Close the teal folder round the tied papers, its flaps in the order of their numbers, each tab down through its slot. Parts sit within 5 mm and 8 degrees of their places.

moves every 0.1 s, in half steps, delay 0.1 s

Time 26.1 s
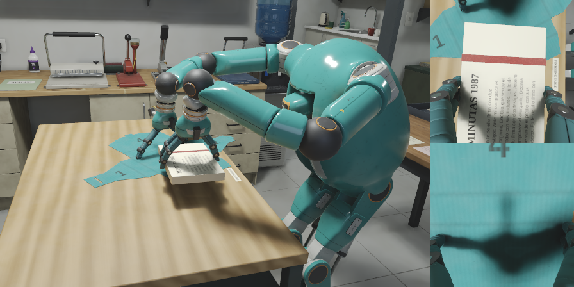C521 R464624545492599509563498578126t500403630i512597632m488598631e493561610 L489604486491595529595500530126t500576645i512427646m488427646e561568440

R516512497505448510500 L506498496m500523505
R514512499505448512500 L504498496
R512512499503448512500 L504498496
R510512501503448510500 L504496498
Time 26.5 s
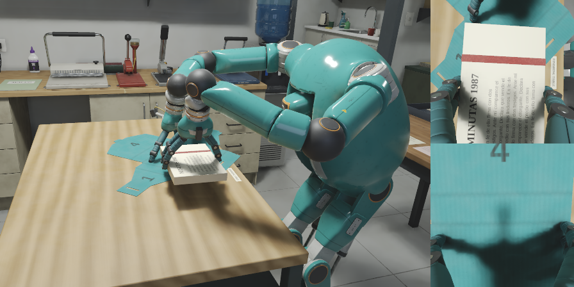C521 R467624544482598508532498595126t500403630i512596633m488598631e493560612 L491604485491595529595500530126t500576645i512427646m488427646e562568439

R508514501503446510500m500498501 L506496498
R506514500501446512500t500501501 L506498496
R506514502501448512500 L506498496
R504514502499450510500 L506498496
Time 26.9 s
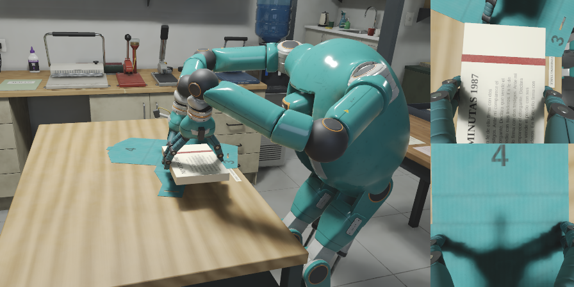C521 R469624544472596501497498600126t500403630i512596633m488598631e493559616 L492604485491595529595500530126t500576645i512427646m488427646e563568439

R504514502499458508500m500498501 L504498496
R502512504500470506500 L504498496
R500506502500482502500 L506496496
R500496504500490500500m500498501 L506496496e504508498
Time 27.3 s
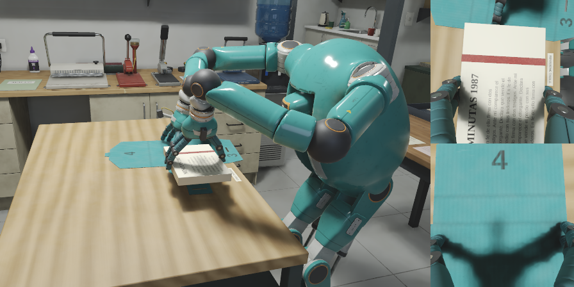C521 R469624544468594494473497596126t500402630i512596633m488597632e493558621 L493604484491595529595500530126t500576645i512427646m488427646e565568438

R497472508 L506498498e504508498
R495454514 L506498498
R497462510t500500499m500501499
Rt500499499m500502499
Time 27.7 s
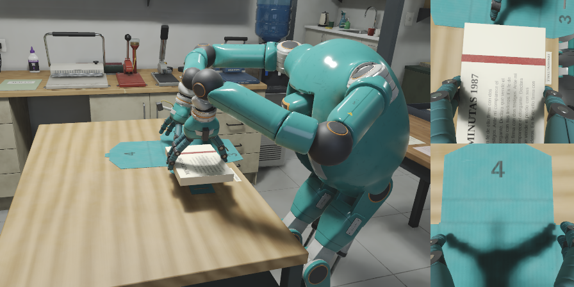C521 R469617546468594493470497595126t500404631i512596633m488595633e493555623 L495604483491595529595500530126t500576645i512427646m488427646e566569437

hold
R500500500
R502498506498500500500t500504504i500495503m500495503 L500498506
R504494536490502501500t500512509i500488508m500487508 L493500540
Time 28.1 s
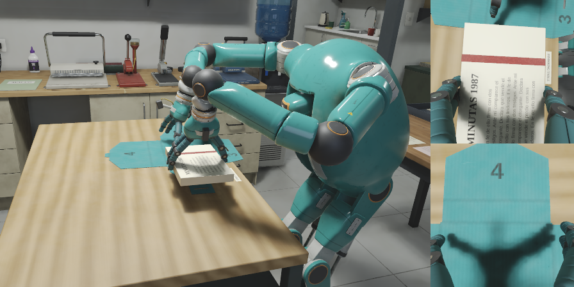C521 R469617546468594492470498595126t500403631i512595633m488596633e493554625 L495604484491595529595500530126t500576645i512427646m488427646e566569437

R503492570482504503500t500513510i500488509m500488508 L487502575500502500500
R504490588478504503500t500513509i500488508m500490507 L486502593500504500500
R504488588478504503500t500512508i500487508m500488508e542482617 L486500593500504500500
R506488585478504503500t500512506i500486506m500488507 L486502591
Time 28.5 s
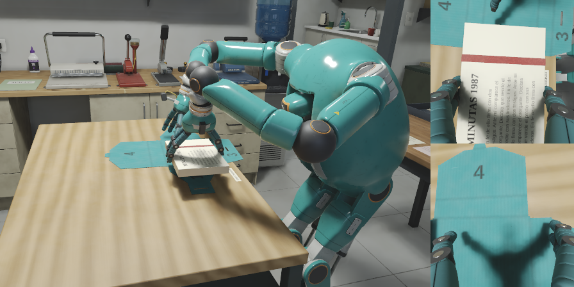C521 R470614563466592479473512596126t500419642i512580643m488582642e499552648 L492605502491595530596500528126t500576645i512427646m488427646e556571445

R506488585478504503500t500510504i500487504m500487505 L484502591500502500500
R506490587480504503500t500508501i500489501m500487502 L486504591500504500500
R504488586478504505500t500505500i500488500m500488500 L484500591
R504490586478504503500t500503500i500489500m500489500 L484504587500502500500
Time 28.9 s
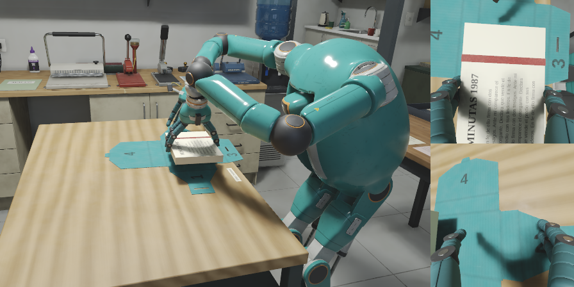C521 R471611581462586465475527593117t500430646i512564647m488565647e514546671 L488606522492595529597500526126t500576645i512427646m488427646e546572457

R504488586478504503500t500507500i500489500m500489500 L486506583502502500500
R506488585478504503500t500510500i500489500m500488500 L487510575502502500500
R506488585478504503500t500510500i500489500m500488500 L486514567500502500500
R507488583478502503500t500509500i500489500m500488500 L486516561
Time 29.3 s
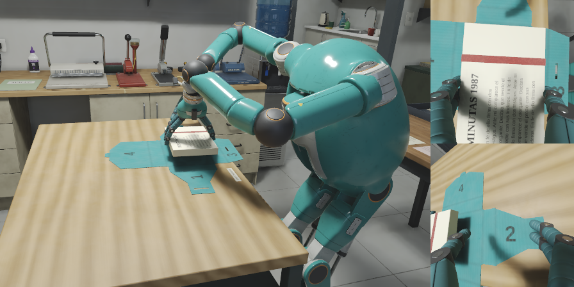C521 R472609599460578453478541588094t500440646i512551647m488551647e534535684 L485608539493595530597500524126t500576645i512427646m488427646e539572469

R505490578480502503500t500508500i500490500m500490500 L486518553
R501492550488504503500t500508500i500496500m500495500 L492512534
R499496518496502502500t500509500i500497500m500496500 Le497510510
R500500500t500510500
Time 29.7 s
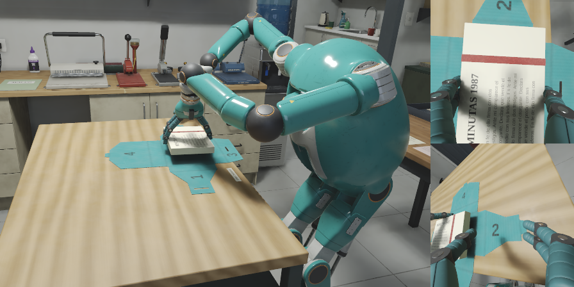C521 R473607610457573447479550584078t500448646i512543647m488543647e544527687 L483611546493595530597500524126t500576645i512427646m488427646e536573475

Rt500501500i500497500m500497500
Rt500507499i500490499m500491499
Rt500503500i500499500m500499500
Ri500502500m500502500
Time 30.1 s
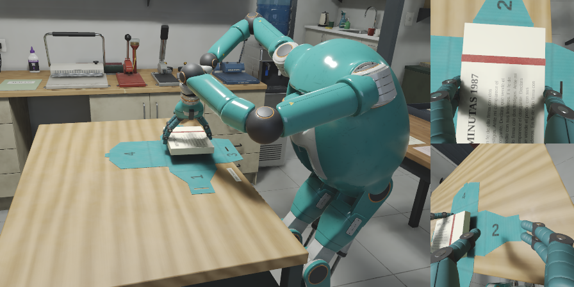C521 R473607610457573446479550584064t500456646i512537646m488537646e544527687 L483611546493595530597500524126t500576645i512427646m488427646e536574475

Rt500501500 L500506496502500500500
L497524490504500500500
L497534488504500498500
L499528492
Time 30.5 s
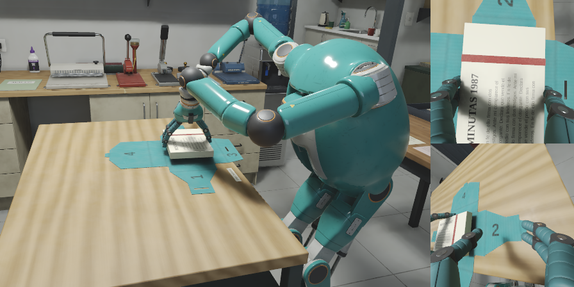C521 R473607610457573446479549584066t500458646i512541647m488541646e544527687 L483616545493595532597499524126t500576645i512427646m488427646e538577474

L498514498
L500506500
hold
hold
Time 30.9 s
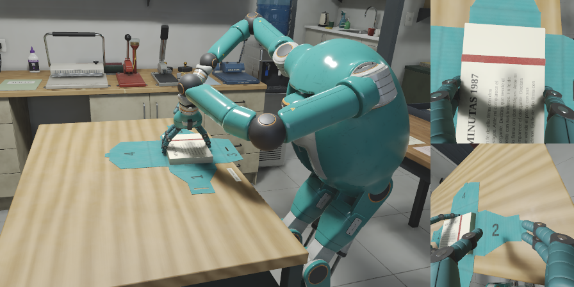C521 R473607610457573446479549584066t500458646i512541647m488541646e544527687 L482618544493595532597499524126t500576645i512427646m488427646e538578474

L500502500t500474507i500520505m500519505
Lt500490503i500507502m500507502
Lt500501500i500499500m500499500
Lt500502499i500498500m500498500
Lt500503499i500497500m500497500
Lt500503498i500497499m500497499
Lt500507495i500494496m500493496
Lt500504497m500495497
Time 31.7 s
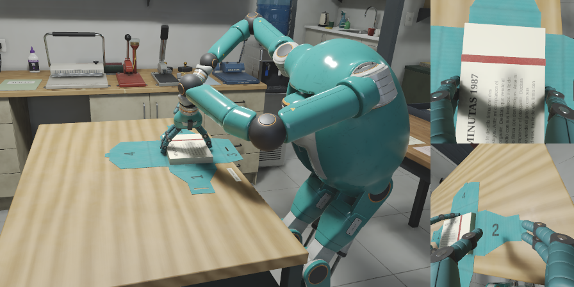C521 R473607610457573446479549584066t500458646i512541647m488541646e544527687 L482619544493595532597499524126t500580643i512423645m488422645e538578474

Lt500502499m500497498
Li500498499
Lt500499501
hold
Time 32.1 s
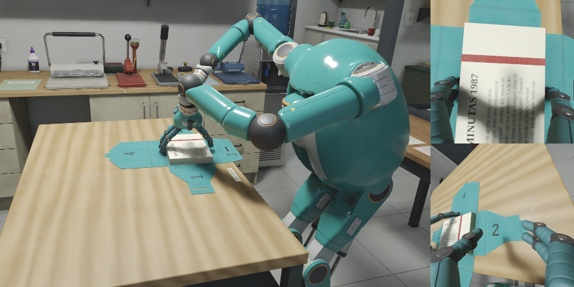C521 R473607610457573446479550584066t500458646i512541647m488541646e544527687 L482619544493595532597499524126t500584641i512418642m488418642e538578474

L500498500
L500482500
L500462498
L503440488
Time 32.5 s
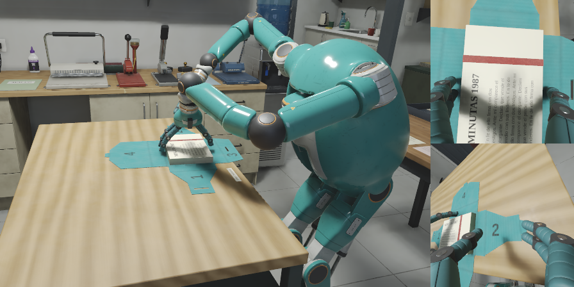C521 R473607610457573446479549584066t500458646i512541647m488541646e544527687 L482616544493595532597499524126t500583641i512418642m488418642e538577474

L505430480
L505452484500502500500
L502482494
L500498500500500500500
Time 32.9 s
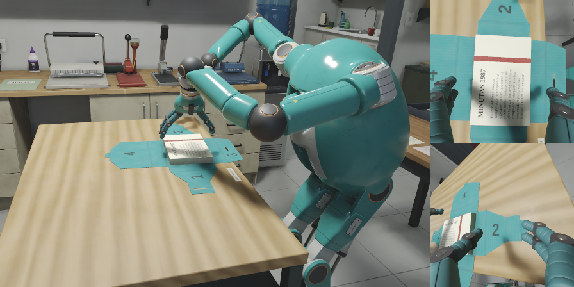C521 R473607610457573446479549584066t500458646i512541647m488541646e544527687 L483605541493595532597499524126t500583641i512418642m488418642e537571471

hold
L500500498500498500500t500495502i500504502m500504502
L505494478506486498500t500487505i500512505m500512505
L511488455510474499500t500488504
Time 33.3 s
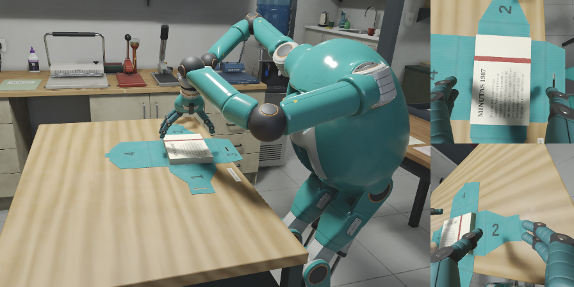C521 R473607610457573446479550584066t500458646i512541647m488541646e544527687 L484604540492594533596498528126t500578643i512422644m488422644e538571469

L514486443514466499500i500510503m500509503
L516486443514464499500i500511501m500511501
L516488445514466499500t500499500i500513500m500513500
L516490447514466497500t500497500i500512500m500512500e545520451
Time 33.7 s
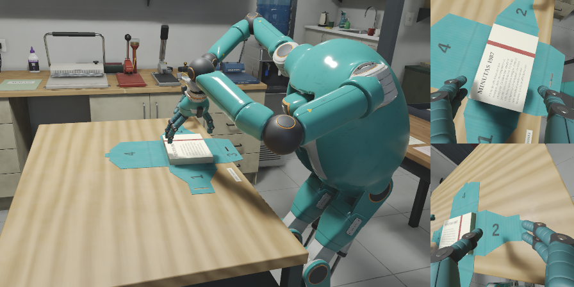C521 R473607610457573446479550584066t500458646i512541647m488541646e544527687 L487601528483590539586494551116t500570646i512437647m488437647e547574456

L516494447514464497500t500490500i500511500m500511500e547522455
L515498449512464499500t500489500i500512500m500512500
L515500449512466499500t500490500i500512500m500512500
L515502451514466497500t500492500i500512500m500512500
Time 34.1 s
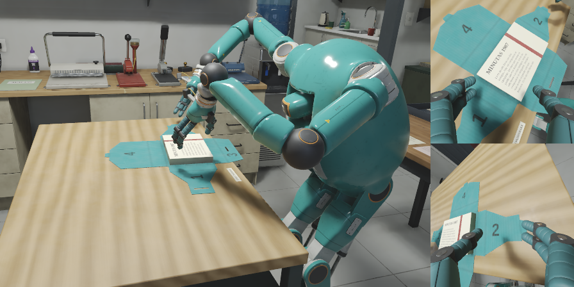C521 R473607610457573446479550584066t500458646i512541647m488541646e544527687 L490600516473586543569487571091t500559646i512451647m488451647e558578446

L515506453514466497500t500492500i500505500m500505500
L515508453514466499500t500491500i500504500m500505500
L515508453514466499500t500490500
L517508455514464497500t500494500i500501500m500501500
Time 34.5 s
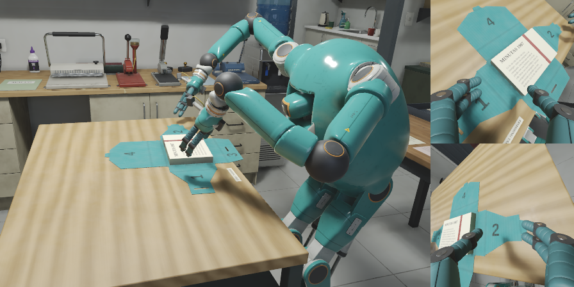C521 R473607610457573446479550584066t500458646i512541647m488541646e544527687 L493601506463582544549477584074t500549646i512458647m488458647e570582439

L517510455514464497500t500496500i500506500m500506500
L515510455512466499500t500500499i500501500m500501500
L515510455512466499500t500497500
L515510455514466499500t500495500i500502500m500502500
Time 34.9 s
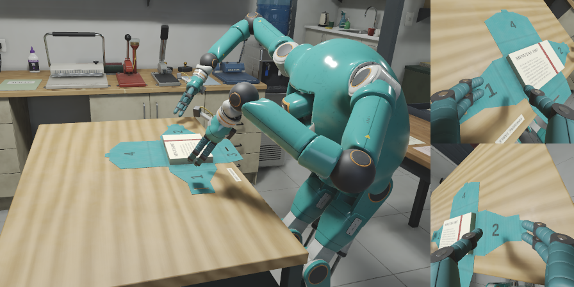C521 R473607610457573446479550584066t500458646i512541647m488541646e544527687 L496603496453578540524468591068t500545645i512460647m488460647e582584433

L517512455514466499500t500497500i500499500m500499500
L517510457514464499500
L515510457514464497500m500498500
L515510455514466497500
